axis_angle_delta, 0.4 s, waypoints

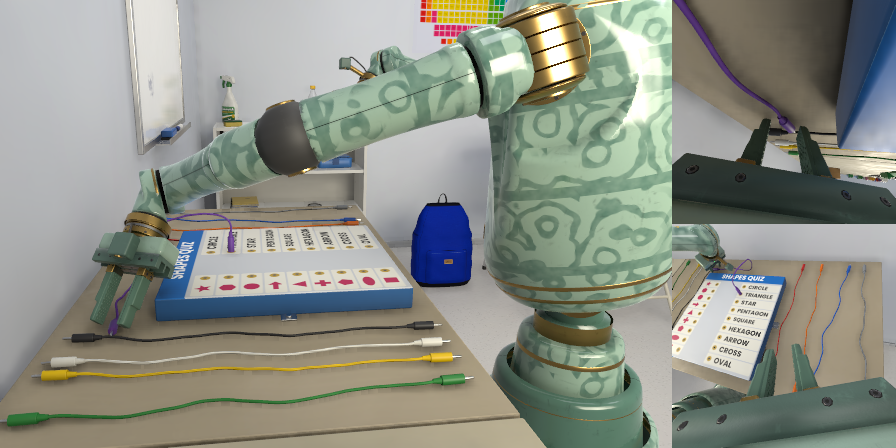R 531 -218 225, 40 58 -71, 82 -57 -1, 22. L 616 419 20, -5 68 -74, -100 -6 2, 35. Base. Camera 48 989 359, 36 -90 -26, -93 -37 1

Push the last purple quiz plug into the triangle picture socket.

right position: -0.1 0.0 0.1
left position: 0.0 0.0 -0.6; rotation: -0.64 -0.75 -0.17 0.5; gripper: 0.0
base: 0.0 0.0 0.0
